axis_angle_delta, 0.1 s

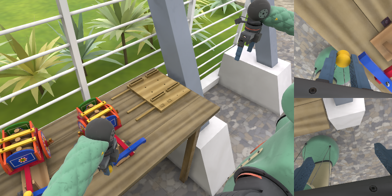R 450 -439 302, 0 0 -100, 0 -100 0, 110. L 496 358 119, 0 1 -100, 55 -84 -1, 24. Base. Camera 103 526 833, 54 -50 -67, -68 -73 0

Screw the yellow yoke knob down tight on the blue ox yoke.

right position: 0.0 0.0 0.0; rotation: 0.82 -0.57 -0.01 0.1
left position: 0.5 -2.7 1.5; rotation: -0.03 -0.01 1.00 9.1; gripper: 0.0
base: 0.0 0.0 0.0
